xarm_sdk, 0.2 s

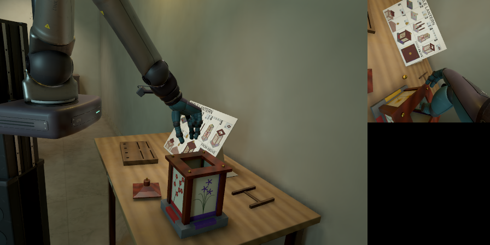R 460 84 1046, 25 -16 -96, 54 84 -1, 46, tips 15 16 124, 24 77 125, 6 77 125, -10 41 65, -22 40 59. Base. Camera 507 -671 1294, -8 96 -26, 99 10 7
arm.set_servo_cartesian([459.8, 84.3, 1045.7, -179.6, 17.2, 147.7])
arm.set_gripper_position(407)
arm.move_thumb(15.1, 16.1, 124.4)
arm.move_index(23.8, 77.2, 125.3)
arm.move_middle(5.9, 77.2, 124.9)
arm.move_ring(-10.0, 41.1, 65.3)
arm.move_little(-21.6, 39.6, 58.8)
base.move(0.0, 0.0, 0.0)

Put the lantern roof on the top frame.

arm.set_servo_cartesian([396.0, 105.9, 1037.6, -180.0, 20.0, 167.0])
arm.set_gripper_position(409)
arm.move_thumb(15.1, 16.3, 124.4)
arm.move_index(23.8, 77.3, 125.3)
arm.move_middle(5.9, 77.8, 124.8)
arm.move_ring(-10.0, 40.1, 66.0)
arm.move_little(-21.2, 39.1, 59.5)
base.move(-0.2, 0.1, 0.0)
